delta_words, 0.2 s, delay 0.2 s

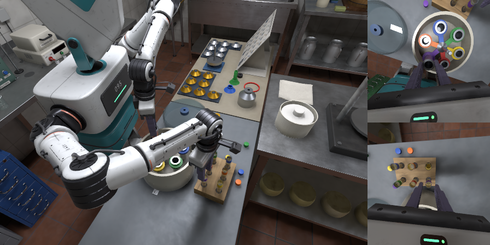R 47 658 364, 0 100 0, -56 0 -83, 37. L -143 594 522, -1 100 1, 12 1 -99, 36. Base. Camera 1654, -3 73 68, 100 4 0

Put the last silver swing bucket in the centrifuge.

R down 24 tipaway 0 L down 48 tipaway 0 close 5 B500500500
